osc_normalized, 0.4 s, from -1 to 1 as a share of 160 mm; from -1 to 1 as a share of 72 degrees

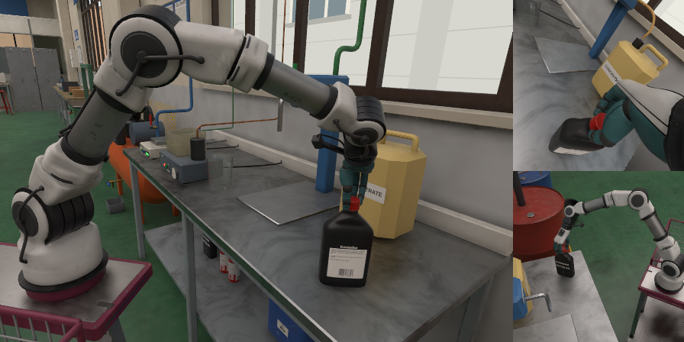R 453 -726 218, 0 1 -100, 98 -19 0, 30, tips 15 24 123, 21 65 125, 3 72 125, -13 65 122. Camera -250 -627 508, 94 16 -31, 18 -98 3

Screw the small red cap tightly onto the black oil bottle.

[0.012, -0.014, -0.003, 0.000, 0.004, -0.550, 0.73, 0.015, 0.096, -0.044, -0.004, -0.064, -0.026, 0.000, -0.038, -0.015, 0.006, -0.027, -0.009]
